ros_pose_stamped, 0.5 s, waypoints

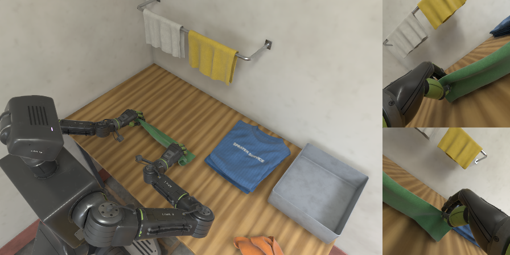R 504 -54 890, 62 8 -78, 78 6 62, 0, tips 16 41 123, 21 57 125, 4 54 124, -12 52 121, -28 54 109. L 520 238 873, 60 -5 -79, -79 6 -61, 1, tips 18 -42 122, 21 -59 125, 4 -57 124, -12 -54 122, -27 -56 109. Base. Camera 4 -580 1924, 48 43 -76, 66 -75 0
right_pose: {position: {x: 0.5044, y: -0.0539, z: 0.8895}, orientation: {x: 0.637, y: 0.697, z: 0.251, w: 0.214}}
right_gripper: {position: 0.0000}
right_thumb: {thumb_x: 0.0162, thumb_y: 0.0412, thumb_z: 0.1229}
right_index: {index_x: 0.0211, index_y: 0.0566, index_z: 0.1251}
right_middle: {middle_x: 0.0036, middle_y: 0.0545, middle_z: 0.1241}
right_ring: {ring_x: -0.0123, ring_y: 0.0517, ring_z: 0.1212}
right_little: {little_x: -0.0276, little_y: 0.0536, little_z: 0.1091}
left_pose: {position: {x: 0.5195, y: 0.2383, z: 0.8735}, orientation: {x: -0.644, y: 0.695, z: -0.238, w: 0.215}}
left_gripper: {position: 0.0007}
left_thumb: {thumb_x: 0.0177, thumb_y: -0.0423, thumb_z: 0.1220}
left_index: {index_x: 0.0214, index_y: -0.0590, index_z: 0.1250}
left_middle: {middle_x: 0.0041, middle_y: -0.0571, middle_z: 0.1237}
left_ring: {ring_x: -0.0122, ring_y: -0.0537, ring_z: 0.1219}
left_little: {little_x: -0.0275, little_y: -0.0558, little_z: 0.1093}
base: {forward: 0.0000, left: 0.0000, turn_left: 0.000}

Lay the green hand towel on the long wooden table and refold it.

right_pose: {position: {x: 0.4695, y: -0.0545, z: 0.8547}, orientation: {x: 0.631, y: 0.691, z: 0.268, w: 0.229}}
right_thumb: {thumb_x: 0.0164, thumb_y: 0.0503, thumb_z: 0.1195}
right_index: {index_x: 0.0205, index_y: 0.0492, index_z: 0.1223}
right_middle: {middle_x: 0.0038, middle_y: 0.0528, middle_z: 0.1234}
right_little: {little_x: -0.0275, little_y: 0.0536, little_z: 0.1091}
left_pose: {position: {x: 0.4882, y: 0.2382, z: 0.8463}, orientation: {x: -0.638, y: 0.689, z: -0.256, w: 0.230}}
left_gripper: {position: 0.0000}
left_thumb: {thumb_x: 0.0165, thumb_y: -0.0521, thumb_z: 0.1181}
left_index: {index_x: 0.0208, index_y: -0.0501, index_z: 0.1219}
left_middle: {middle_x: 0.0043, middle_y: -0.0567, middle_z: 0.1233}
left_ring: {ring_x: -0.0122, ring_y: -0.0537, ring_z: 0.1220}
